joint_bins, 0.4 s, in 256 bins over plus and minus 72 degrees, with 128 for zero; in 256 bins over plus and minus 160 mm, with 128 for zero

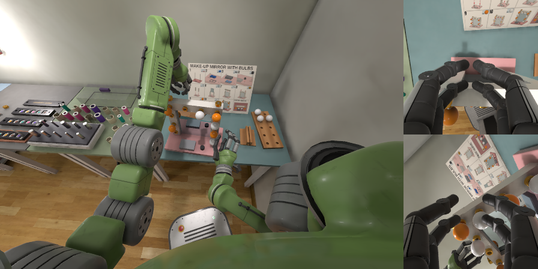R joints -45 -42 7 141 74 85 82, 397 -218 973, 90 -42 -5, 20 53 -82, 35, tips 19 -25 147, 18 25 147, -18 25 146, -18 -25 147. L joints -26 39 69 18 130 134 -139, 628 -73 1090, 31 -15 -94, -43 -90 0, 4, tips 19 10 146, 18 -10 146, -18 -11 147, -18 10 146. Torso joints 638. Base. Camera 102 -22 1474, 55 -15 -82, -27 -96 0

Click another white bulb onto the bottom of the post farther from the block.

178 142 134 123 167 123 137 70 128 128 128 128 128 128 128 128 128 128 128 128 128 128 127 128 128 128 128 9 128 128 128 128 128 128 128 128 128 128 128 128 128 128 128 128
